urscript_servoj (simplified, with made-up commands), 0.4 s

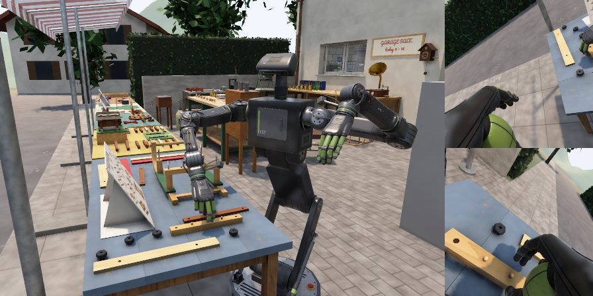R joints 87 17 -110 70 104 -32 -15, 574 10 50, 1 1 -100, 49 87 1, 41, tips 15 19 124, 23 75 125, 7 75 126, -10 40 66, -21 39 60. L joints 17 84 17 122 86 -89 26, 383 385 310, 0 -1 -100, -100 9 0, 96, tips 15 12 123, 21 -106 124, 4 -106 125, -13 -107 122, -28 -104 102. Torso joints 452. Base. Camera 1359 722 592, -75 -61 -25, -63 78 0
right: servoj([1.5131, 0.3048, -1.9135, 1.2161, 1.8147, -0.5642, -0.2619])
right: rq_move(145)
right: set_thumb([0.015, 0.019, 0.124])
right: set_index([0.023, 0.075, 0.125])
right: set_middle([0.007, 0.075, 0.126])
right: set_ring([-0.010, 0.040, 0.066])
right: set_little([-0.021, 0.039, 0.060])
left: servoj([0.2900, 1.4593, 0.3018, 2.1223, 1.5005, -1.5524, 0.4485])
left: rq_move(0)
left: set_thumb([0.015, 0.012, 0.123])
left: set_index([0.021, -0.106, 0.124])
left: set_middle([0.004, -0.106, 0.125])
left: set_ring([-0.013, -0.107, 0.122])
left: set_little([-0.028, -0.104, 0.102])
set_torso([0.452])
set_base([0.000, 0.000, 0.0000])

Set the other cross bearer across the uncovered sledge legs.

right: servoj([1.4513, 0.2855, -1.9352, 1.1675, 1.8177, -0.5037, -0.3061])
right: rq_move(146)
right: set_index([0.023, 0.076, 0.125])
right: set_middle([0.006, 0.076, 0.126])
right: set_little([-0.021, 0.039, 0.059])
left: servoj([0.2865, 1.4509, 0.3067, 2.1249, 1.4943, -1.5576, 0.4476])
set_torso([0.454])
set_base([0.000, 0.000, -0.0001])
